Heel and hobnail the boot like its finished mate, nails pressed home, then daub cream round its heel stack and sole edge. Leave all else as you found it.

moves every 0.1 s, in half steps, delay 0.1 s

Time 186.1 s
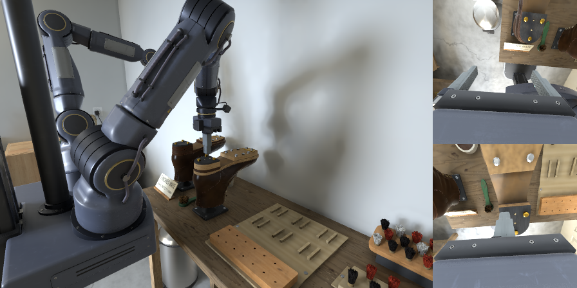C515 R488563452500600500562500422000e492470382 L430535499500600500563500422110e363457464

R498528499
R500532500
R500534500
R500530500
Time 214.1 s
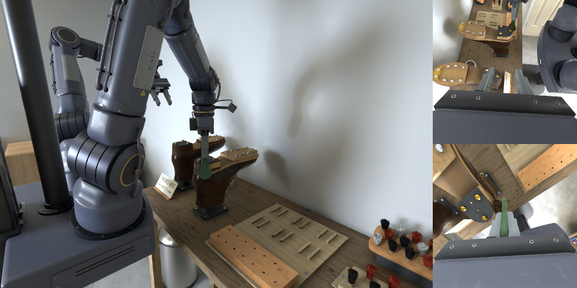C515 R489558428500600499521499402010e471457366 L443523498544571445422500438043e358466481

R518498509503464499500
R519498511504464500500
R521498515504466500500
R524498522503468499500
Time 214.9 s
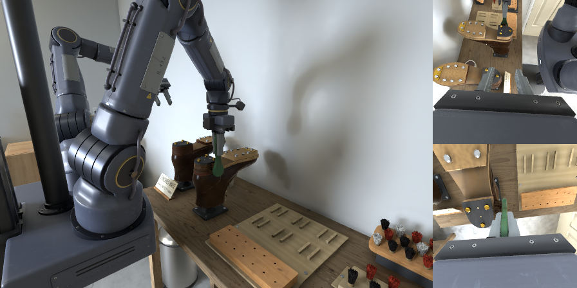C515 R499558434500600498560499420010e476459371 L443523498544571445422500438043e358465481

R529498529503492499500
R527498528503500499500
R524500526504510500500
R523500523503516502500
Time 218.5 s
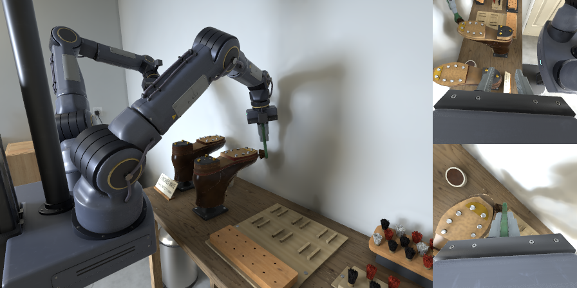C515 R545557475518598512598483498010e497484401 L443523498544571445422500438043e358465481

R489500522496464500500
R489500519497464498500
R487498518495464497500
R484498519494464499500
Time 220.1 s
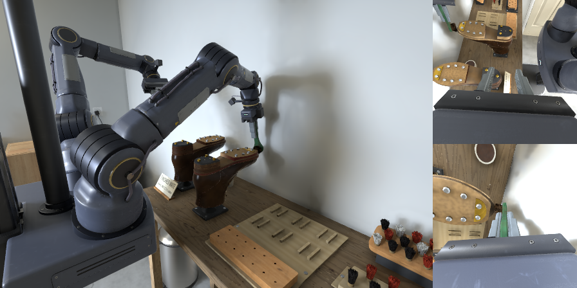C515 R537556489518597514545480587010e497490409 L443523498544571445422500438043e358465481

R474500501492466498500
R473500498492464498500
R475500499492464498500
R472500497491466499500e505508503
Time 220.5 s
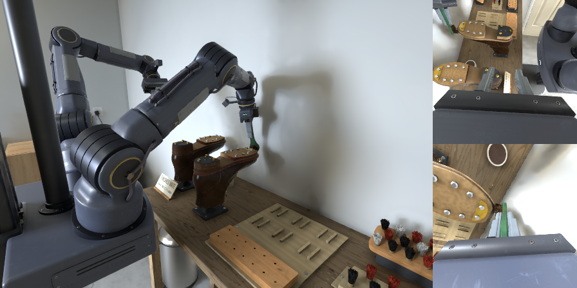C515 R533557491517597514520482596010e496489409 L443523498544570445422500438043e358465481

R470500496488466500500e504508505
R469500493488466500500
R465500493490466501500
R461498491489468503500
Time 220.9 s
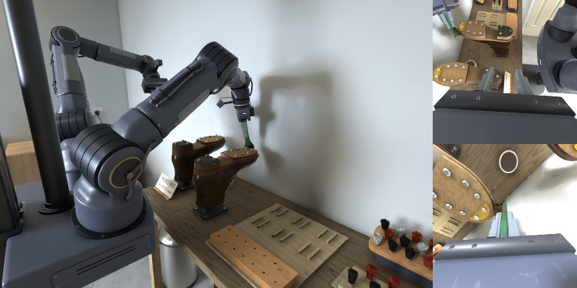C515 R527557491515598512497488599010e497490409 L443523498544570445422500438043e358465481

R461496488488470504500
R474498489492482502500
R492500490
hold
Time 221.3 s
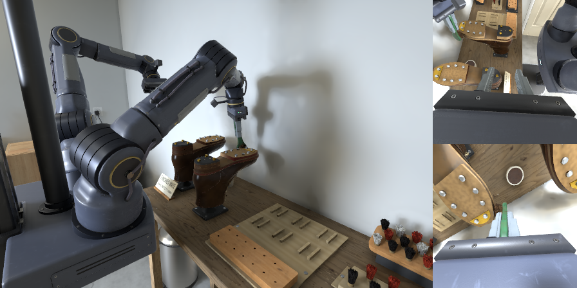C515 R520556491511599510477493597010e496489408 L443523498544570444422500438043e358465481

hold
R476500486493490503500
R452500478491478504500
R449498476488474504500
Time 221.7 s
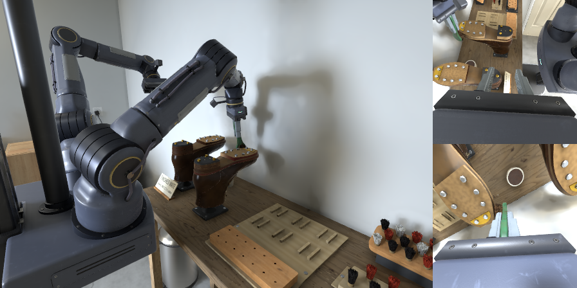C515 R518556490510599510474493596010e496488408 L443523498544570444422500438043e358465481

R456498476488472504500
R464500474490472505500
R465500472491470507500
R469500470491468507500
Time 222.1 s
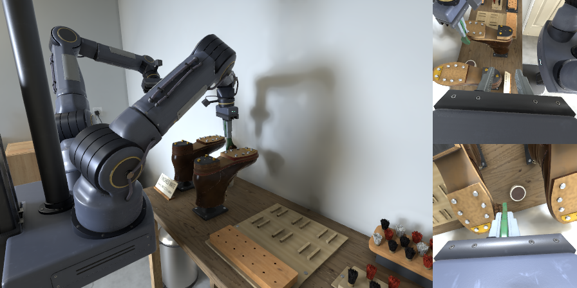C515 R507556486505600505452498588010e495485405 L443523498544570444422500438043e358465481

R468500467490466505500
R469500465491468504500
R472500462495472501500
R473500460497476501500
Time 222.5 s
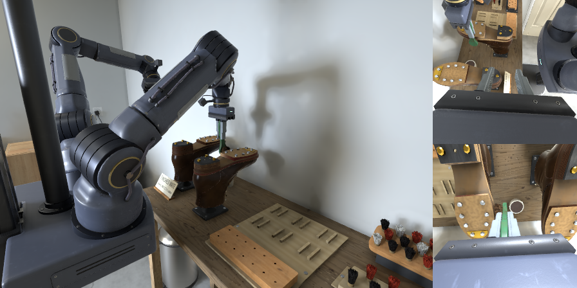C515 R500557480500600501432499573010e496483401 L443523498544570444422500438043e358465481

R474500458497480501500
R476502462
R478504463497498498500
R477502465497502498500
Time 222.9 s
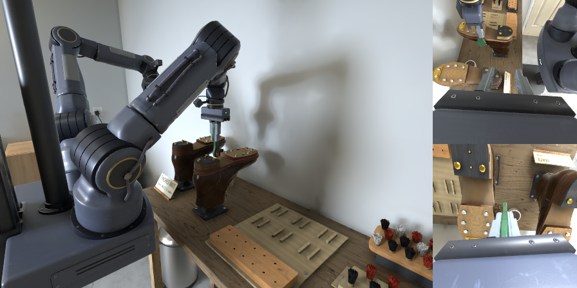C515 R495557474499600501424499565010e497480397 L443523498544570444422500438043e358465481

R477502465498506499500
R477502465498510499500
R476500467498510499500
R477500468497512498500
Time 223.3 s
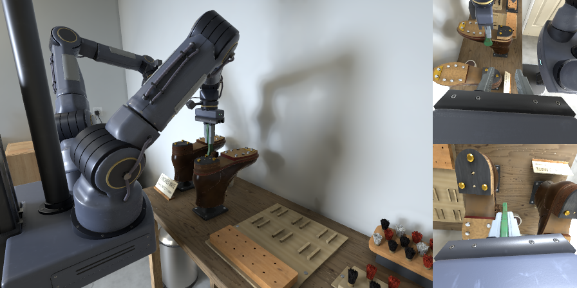C515 R489558467499600501427499568010e495476391 L443523498544570444422500438043e358465481

R475500468497512498500
R475500468498510499500
R473498467
R473498467498506499500
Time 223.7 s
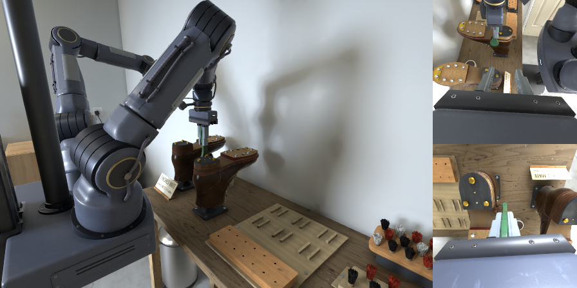C515 R484558462500600501431499573010e493473388 L443523498544570444422500438043e358465481

R473498467
R473498467496498500500
R471500466496490500500
R474500466498480499500
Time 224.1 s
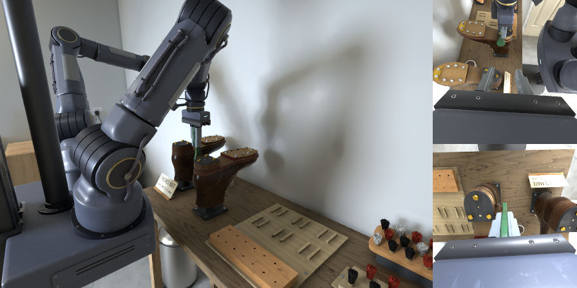C515 R477558456499600501431499573011e490469383 L443523498544570444422500438043e358465481

R478500466498472499500
R485500470497466498500
R489500472497464498500
R493500473497464498500
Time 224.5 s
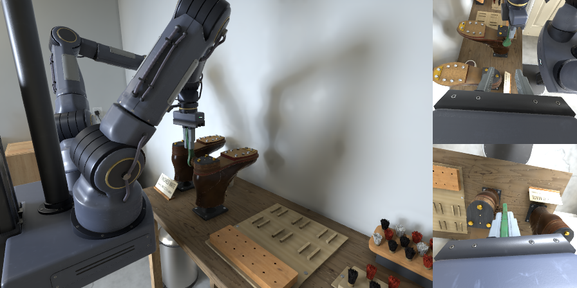C515 R472558451500600501419499558010e490468380 L443523498544570445422500438043e358465481

R495498474498464499500
R498498473498464499500
R498498476497466498500
R499500474497466498500
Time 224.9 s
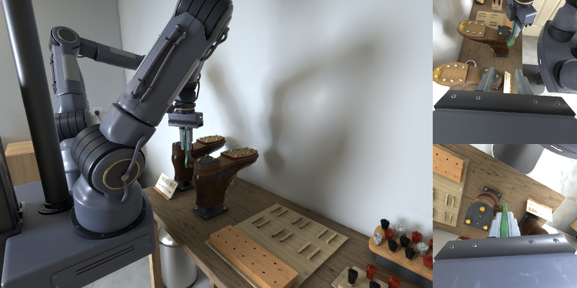C515 R471557447499600501406499534010e491468376 L443523498544570444422500438043e358465481

R503500476499464497500
R503500476499464497500
R504500477498468496500
R504500477498480496500
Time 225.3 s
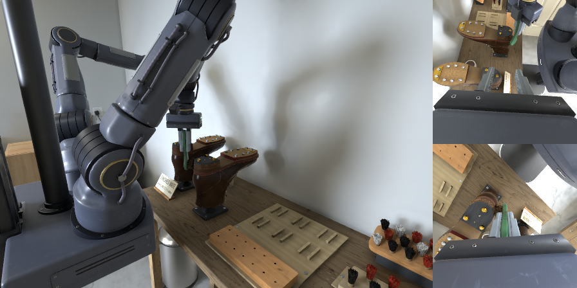C515 R470558442499600501400499508010e492468373 L443523498544570444422500438043e358465481

R504498477
R506498478
R503500479
R497500482
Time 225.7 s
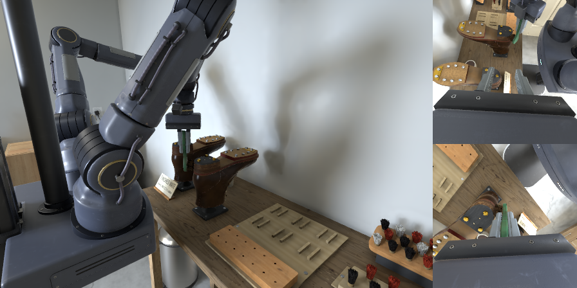C515 R470558439499600501400499498010e492467369 L443523498544570444422500438043e358465481

R490498485
R483498490
R479498492
R486498496
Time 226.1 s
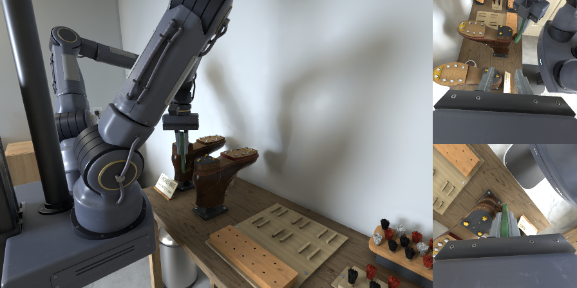C515 R468558436501600500400501499010e490466368 L443523498544570445422500438043e358465481

hold
hold
hold
hold
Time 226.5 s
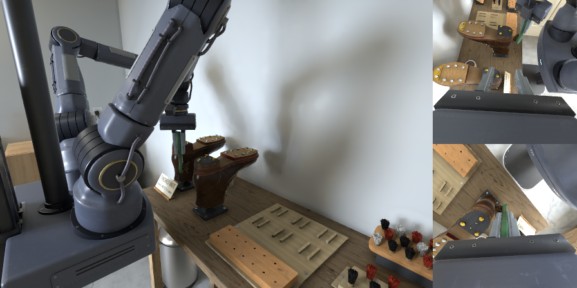C515 R467558436500600500400500499010e490466369 L443523498544570445422500438043e358465481

hold
R498500499
hold
hold
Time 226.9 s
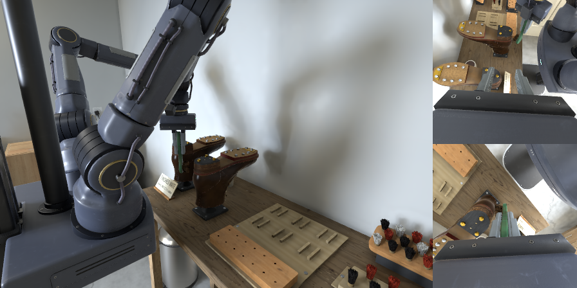C515 R466558436500600500400500499010e490466369 L443523498544570445422500438043e358465481

hold
R499484497
R499468497
R501446498
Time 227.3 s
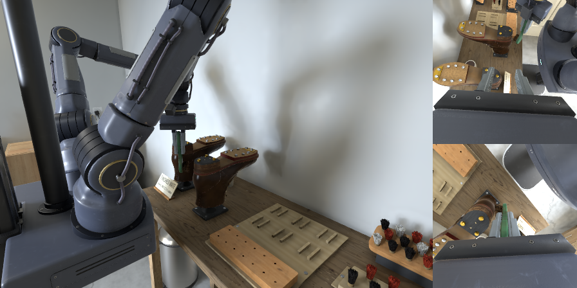C515 R467557436500600500400500499010e490466368 L443523498544570445422500438043e358465481

R506430501
R518426509500506500500
R528432515499514497500
R522460511497534493500
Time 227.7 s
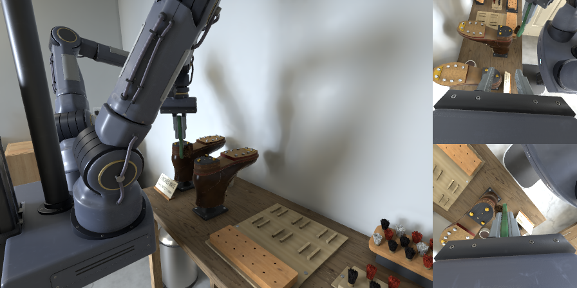C515 R469541437501600500400501502010e486463363 L443523498544570445422500438043e358465481

R512482503497554489500
R507494500496560488500
R505496499495560490500
R507496497495562490500
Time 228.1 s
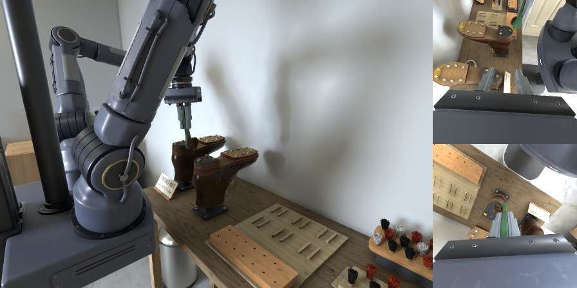C515 R472537439506600496407507535010e484462366 L443523498544570445422500438043e358465481

R507496497492562490500
R505496496491562492500
R504496498491562492500
R504496498490562494500
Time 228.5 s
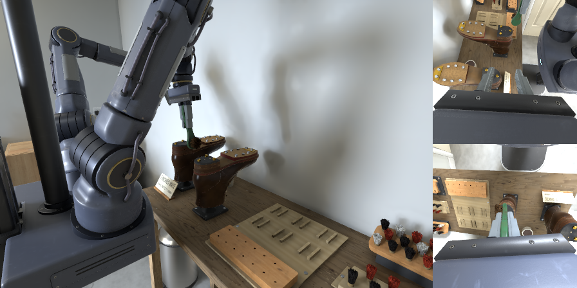C515 R474536439509599486433516573010e483462371 L443523498544571445422500438043e358465481

R502496497489560496500
R503496495488560497500
R502496497489562498500
R501496498488562500500
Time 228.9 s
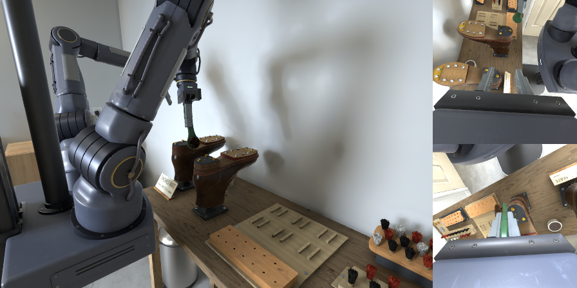C515 R475535438502596473480527594010e483463378 L443523498544570445422500438043e358465481

R500496500488562500500
R500496500489560503500
R500496500490560505500
R500496500490562505500
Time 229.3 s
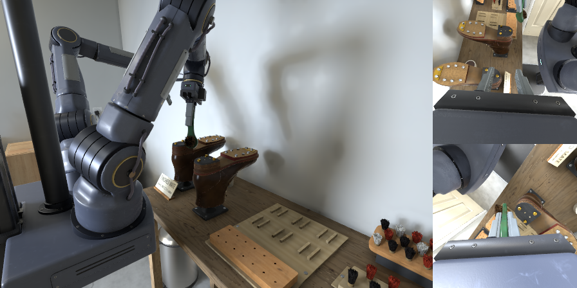C515 R475535439486594467524535590010e484464381 L443523498544570445422500438043e358465481

R501496503490562505500
R501498503490562508500
R500498504492562509500
R500498504494560510500
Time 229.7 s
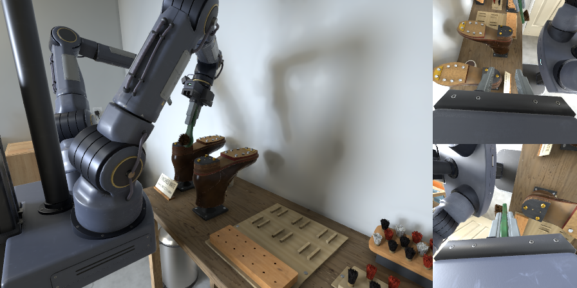C515 R475534440466590472561544566010e485465380 L443523498544570445422500438043e358465481

R500496507496562511500
R502496508497562510500
R502498508498560511500 L500498496500500500503
R504498509500560512500 L508500486
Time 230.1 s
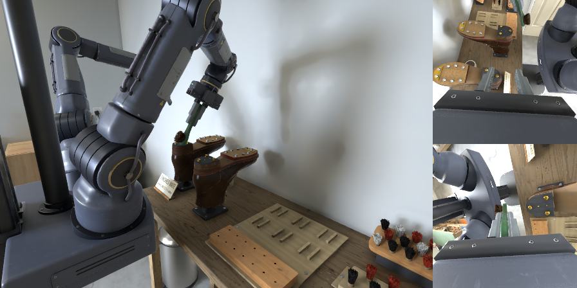C515 R475534442451586486579551535010e485464376 L443523498544570445422500438043e358465481

R505498510500562512500 L518500474
R507498511502562513500 L531502456
R506496513504560512500 L544504442
R509498512504560512500 L554504430
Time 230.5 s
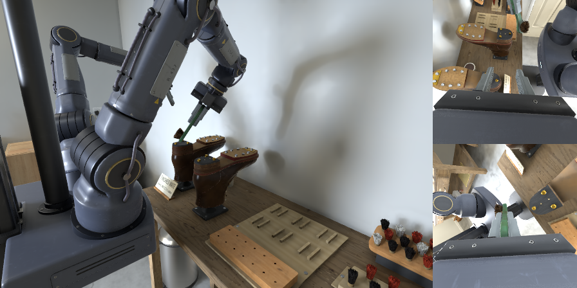C515 R477534445442580516580559492010e482461366 L448523491544570444422500438046e359464481

R509498512505560510500 L562504420
R512498512507562509500 L564506417
R512498512507560509500 L563506419
R513498510508554507500 L558504427
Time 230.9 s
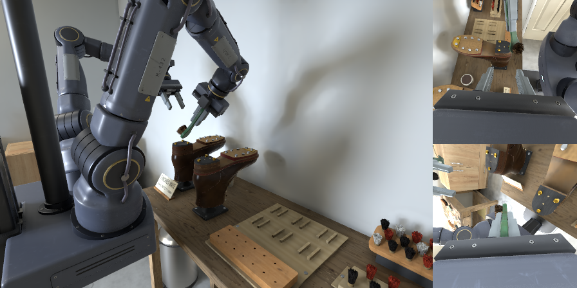C515 R479534449451575545563566460010e476459356 L462525474544571444422500438046e364465485

R512498507509546505500 L548504440
R509498505507534504500 L534502455
R505498503503522502500 L521500468
R501498503502510501500 L509500485
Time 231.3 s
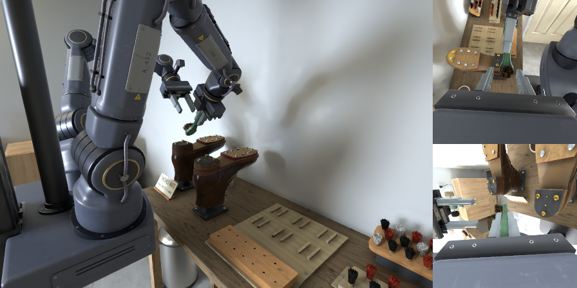C515 R482534450464570561547570447010e472457351 L471526462544571444422500438046e369467488

L502500497
R497500498
L498498499
hold
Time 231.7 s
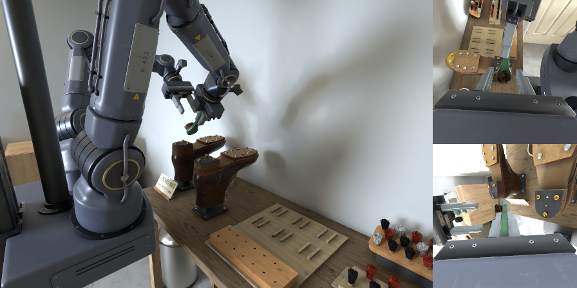C515 R482534451466570563544571445010e471457351 L473526461544570444422500438046e371467489

hold
hold
L496500500
hold
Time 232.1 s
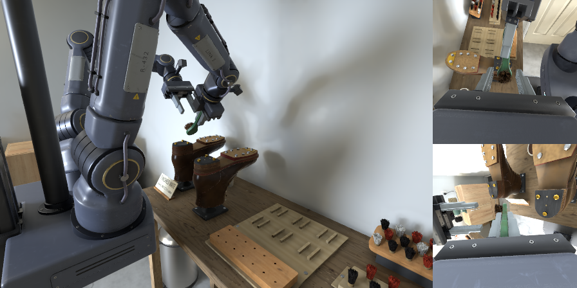C515 R482534451466570563544571445010e471457351 L473526461544570444422500438046e370467488

hold
hold
L502506492
L508514486499498502500
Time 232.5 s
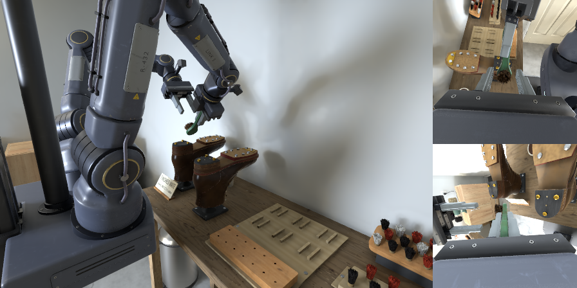C515 R482534451466570563544571445010e471457351 L473526461544570444422500438046e371467489

L513522478498496503500
L516526473
L517530471501498503500
L517528475
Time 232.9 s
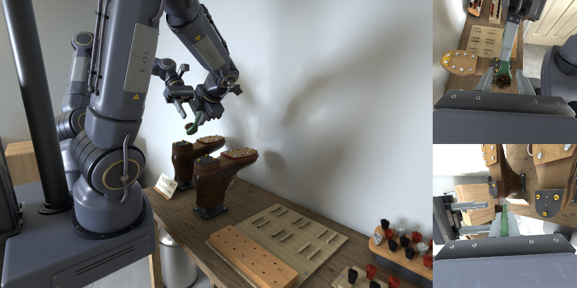C515 R482534451466570563544571445010e471457351 L476532456544571445423498436046e376469492

L514522480
L508516486
L503508490
hold
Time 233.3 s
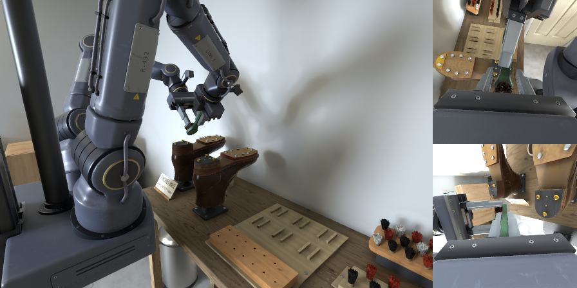C515 R482534451466570563544571445010e471457351 L479536453544571445423497436046e379470493

hold
L498498499500500500460
L498498499500500500460
L498500499501500498460
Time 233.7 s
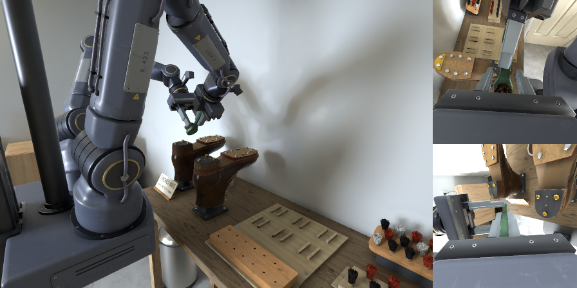C515 R482534451466570563544571445010e471457351 L479536452544571445423497436046e380470493

hold
L497498498500500500466
hold
L498498499
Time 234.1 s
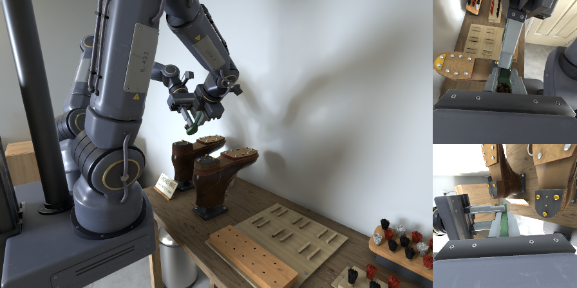C515 R482534451466570563544571445010e471457351 L479537452544571445423498436024e379470493

hold
hold
hold
hold
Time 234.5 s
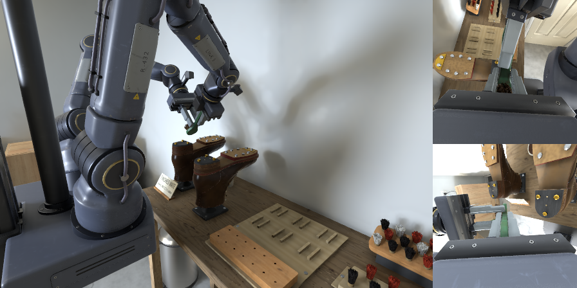C515 R482534451466570563544571445010e471457351 L479537452544571445423498436024e380470493

R498498499501500498526
hold
hold
hold
